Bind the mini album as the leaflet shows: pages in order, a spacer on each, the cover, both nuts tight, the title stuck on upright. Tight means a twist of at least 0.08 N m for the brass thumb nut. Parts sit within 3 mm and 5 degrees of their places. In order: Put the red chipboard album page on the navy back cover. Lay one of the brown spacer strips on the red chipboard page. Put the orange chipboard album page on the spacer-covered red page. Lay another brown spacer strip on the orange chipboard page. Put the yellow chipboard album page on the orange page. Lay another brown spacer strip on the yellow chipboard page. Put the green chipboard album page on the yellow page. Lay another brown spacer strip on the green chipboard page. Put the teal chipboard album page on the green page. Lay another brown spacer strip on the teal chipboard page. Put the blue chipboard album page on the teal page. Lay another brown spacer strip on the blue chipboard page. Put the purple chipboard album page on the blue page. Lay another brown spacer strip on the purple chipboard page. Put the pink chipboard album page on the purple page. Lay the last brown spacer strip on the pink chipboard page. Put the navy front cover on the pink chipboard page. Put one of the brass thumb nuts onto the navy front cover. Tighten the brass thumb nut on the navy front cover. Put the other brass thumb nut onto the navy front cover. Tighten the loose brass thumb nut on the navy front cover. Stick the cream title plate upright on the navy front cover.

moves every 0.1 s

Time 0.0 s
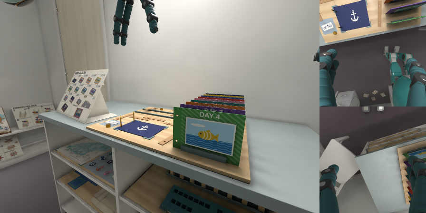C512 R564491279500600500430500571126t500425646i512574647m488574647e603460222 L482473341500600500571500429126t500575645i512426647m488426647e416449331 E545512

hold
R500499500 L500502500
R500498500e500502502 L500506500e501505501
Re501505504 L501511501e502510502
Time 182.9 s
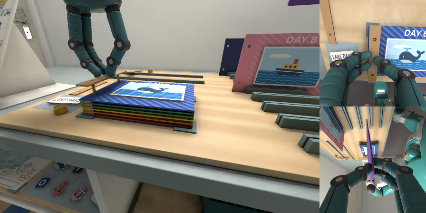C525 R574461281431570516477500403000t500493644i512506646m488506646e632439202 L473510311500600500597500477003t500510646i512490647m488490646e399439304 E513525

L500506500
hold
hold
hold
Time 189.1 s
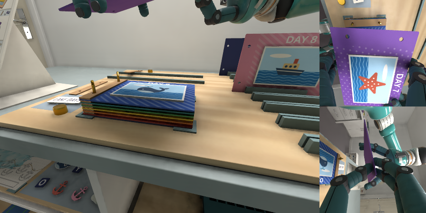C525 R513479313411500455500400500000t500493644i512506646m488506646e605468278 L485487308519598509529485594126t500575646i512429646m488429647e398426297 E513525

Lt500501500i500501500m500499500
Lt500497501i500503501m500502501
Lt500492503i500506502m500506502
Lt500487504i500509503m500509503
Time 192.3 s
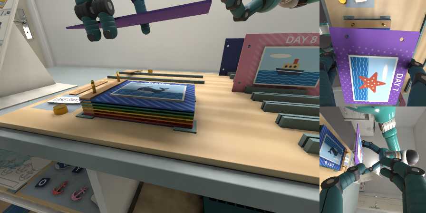C525 R529475319411511455496401485028t500477646i512522646m488522646e607463276 L486496308512599506527491596123t500572646i512432646m488431647e404427302 E513525

R522494504517499495500 L508542498495496510500e534507521
R522494503517499496500 L505532498496497508500e527507515
R519495503515499496500 L503519499498498505500
R514496502511499497500
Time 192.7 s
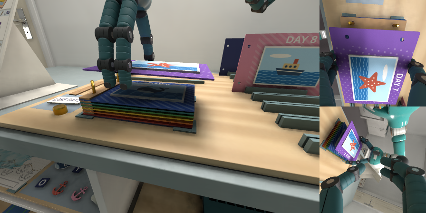C525 R539473321413527459489408462028t500477646i512522646m488522646e609458273 L489510307500600500523500597123t500572646i512432646m488431647e416430309 E513525

R508497501507499498500
L500500500
R501500500
hold
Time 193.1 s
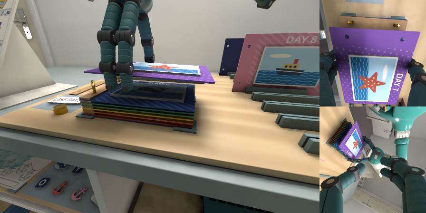C525 R541473321414531460488411456028t500477646i512522646m488522646e610456273 L489510307500600501523499597123t500572646i512432646m488431647e416430309 E513525

hold
L494502501499500498500
L489504501499500497500
L488505501499500497500
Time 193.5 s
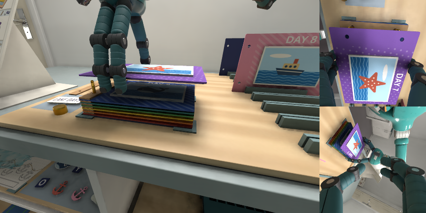C525 R541473321414531460488411456028t500477646i512522646m488522646e610457273 L486511307503600500523500597123t500572646i512432646m488431647e413431308 E513525

L491504501
L495504501
L498504501
L500504500
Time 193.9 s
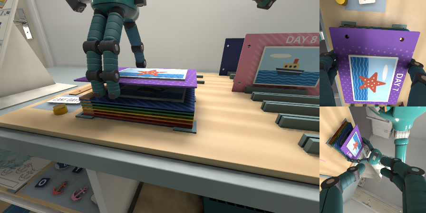C525 R541473321414531460488411456028t500477646i512522646m488522646e610457273 L484513307504600499523500597123t500572646i512432646m488431647e409433308 E513525

L500505500
L500508500
L500510500
L500511500
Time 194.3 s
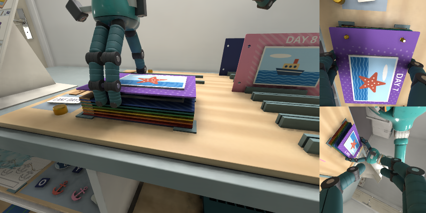C525 R541473321414531460488411456028t500477646i512522646m488522646e610457273 L484517307504600499523500597124t500572646i512432646m488431647e410434309 E513525

L500510500
Li500511503m500508502
hold
L500501500
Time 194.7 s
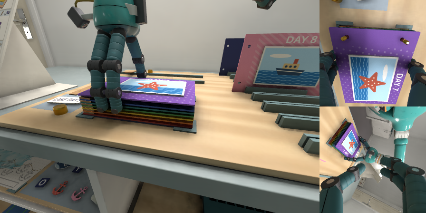C525 R541473321414531460488411456028t500477646i512522646m488522646e610457273 L484519307504600499523500597124t500572646i512432646m488431647e410436309 E513525

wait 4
Lt500494502i500506502m500504501
Lt500499500i500501500m500501500
Lt500501500i500499500m500499500
Lt500502500i500497500m500497500
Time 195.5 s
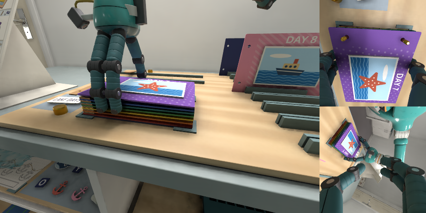C525 R541473321414531460488411456028t500477646i512522646m488522646e610457273 L484519307504600499523500597126t500574645i512431646m488430646e410436309 E513525

Lt500503499i500496500m500496500
Lt500506497i500492498m500493498
Li500492497m500493497
Li500495498
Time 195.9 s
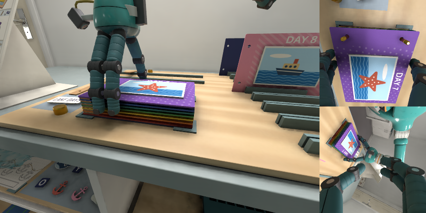C525 R541473321414531460488411456028t500477646i512522646m488522646e610457273 L484519307504600499523500597126t500579643i512423645m488423645e410436309 E513525

hold
hold
hold
hold
L500498500
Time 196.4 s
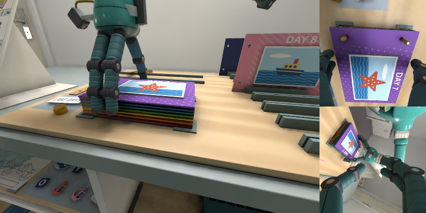C525 R541473321414531460488411456028t500477646i512522646m488522646e610457273 L484519307504600499523500597126t500581642i512421644m488421644e410436309 E513525

L500495500
L500486500
L500473500e495485492
L500467500
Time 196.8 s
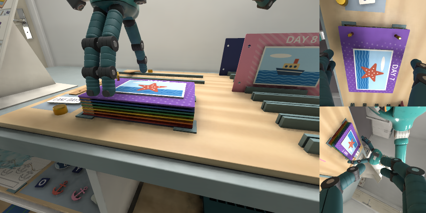C525 R541473321414531460488411456028t500477646i512522646m488522646e610457273 L484510307504600499523500597126t500581642i512421644m488421643e409433307 E513525

L500472500
L500482500499500500500
L500492500
hold
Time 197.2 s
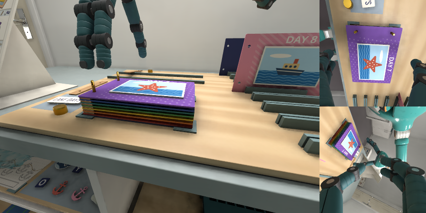C525 R541473321414531460488411456028t500477646i512522646m488522646e610457273 L484504307504600499523501597126t500581642i512421644m488421643e408429305 E513525

hold
hold
Le502492497
Le505481493
Le507476490
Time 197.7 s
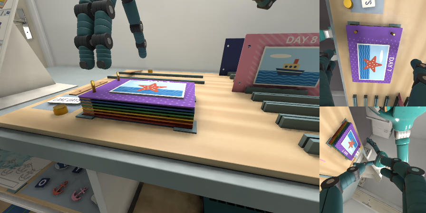C525 R541473321414531460488411456028t500477646i512522646m488522646e610457273 L484504307504600499523501597126t500581642i512421644m488421643e409426304 E513525

L501500500e508476490
Le509478490
L501499500500501499500e510477489
Le511477488
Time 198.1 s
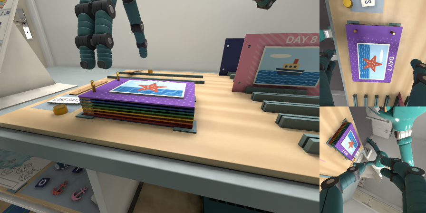C525 R541473321414531460488411456028t500477646i512522646m488522646e610457273 L484504307504600498523501597126t500581642i512421644m488421643e413416299 E513525

Le513478488
Le514478487
hold
hold
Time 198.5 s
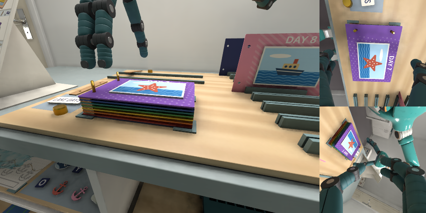C525 R541473321414531460488411456028t500477646i512522646m488522646e610457273 L484504307504600499523500597126t500581642i512421644m488421643e418407295 E513525

hold
R505500499504500499500 L498500506500504500500t500491503i500506503m500506503
R513500498508500498500 L497500514500508500500t500486503i500512503m500511503e492513508
R521500497513500497500 L496500523501513501500m500511502e488522514
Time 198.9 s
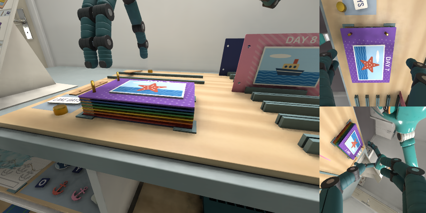C525 R545473321415536462486415449028t500477646i512522646m488522646e611456271 L483504312504600498531500595125t500570645i512429646m488428646e416410296 E513525

R526501496516499496500 L494501529501517501500t500495501i500511501m500511501e487527515
R528501495518499495500e515488481 L494501531501519500500i500512500m500513500e488528514
R528501495518499495500 L494500532501519500500t500497500i500511500m500512500e490526513
R529500495518499495500 L494499532501519500500t500491500i500511500m500512500e495519510
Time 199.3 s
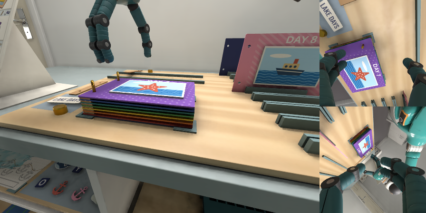C525 R557473319418551473482433428028t500477646i512522646m488522646e618451263 L481504325503600498557500582106t500566646i512443647m488443646e411422303 E513525

R529501495517499495500 L494500532501519501500t500490500i500511500m500512500
R529501495518499495500 L494501531501519501500t500491500i500511500m500512500
R528501495518499495500 L494500531501520500500t500492500i500511500m500512500
R528501494517499495500 L494500531501520500500t500492500i500511500m500512500
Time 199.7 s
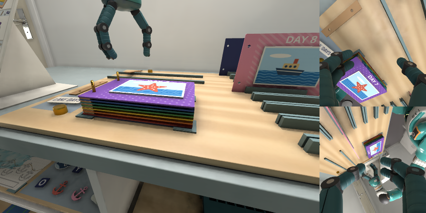C525 R569474317423562488478456413028t500477646i512522646m488522646e624449253 L478504339502600498578500562080t500554646i512456647m488458646e412426306 E513525

R529501494518499495500 L494500532501519500500t500491500i500512500m500512500
R529503495518499495500 L494500532502519500500t500490500i500512500m500512500
R529505495517499495500 L494500531502519501500t500490500i500512500m500512500
R531515494517500495500 L494500531501519501500t500490500i500512500m500512500e513506508
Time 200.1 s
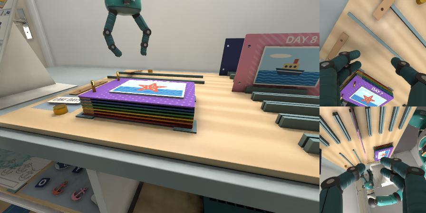C525 R582476315428569505477482404028t500477646i512522646m488522646e630448241 L476504353501600498593500538054t500542646i512471647m488472647e415431309 E513525

R532524494516500496500 L494501532501519500500t500489500i500513500m500512500
R527525495512499497500 L495500532501520500500t500488500i500507500m500505500
R520520496509499497500 L494500531501520501500t500488500i500506500m500505500
R510511498 L494500532501519500500t500487500i500504500m500503500
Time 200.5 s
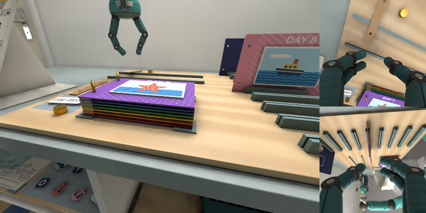C525 R593486313431571516477500403028t500477646i512522646m488522646e633449230 L474504366500600498600500509030t500528646i512481647m488481647e421435313 E513525

L494501531501519500500t500493500i500502500m500501500
L494500532501520500500t500496499i500505499m500505499
L494500531502519501500t500496500i500501500m500501500
L495500524502515501500t500496499i500502499m500501500
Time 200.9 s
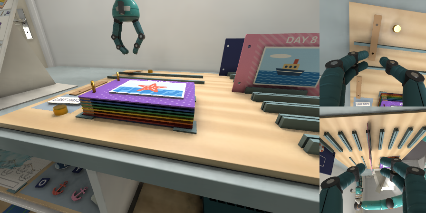C525 R593486313432571516477500403028t500477646i512522646m488522646e633449230 L471504380500600500598500482020t500521646i512484647m488484646e429441316 E513525

L497500517501511500500t500494498i500503498m500503499
R500500500 L499500509500506500500t500498500i500499500m500499500
L500500503
hold
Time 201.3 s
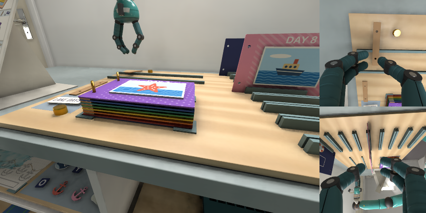C525 R593486313431571516477500403028t500477646i512522646m488522646e633449230 L471504383500600499597500474017t500518645i512484646m488483646e434443318 E513525

hold
R500492500
R500483500
R500471500
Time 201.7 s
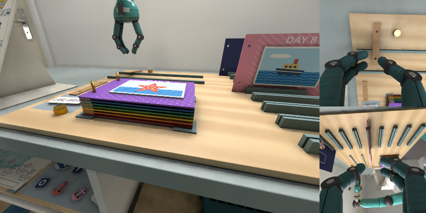C525 R593481313431571516477500403028t500477646i512522646m488522646e633448230 L471504383500600500597500474018t500518645i512483646m488483646e433443318 E513525

R500464500
R500467500
R500478500
R500489501
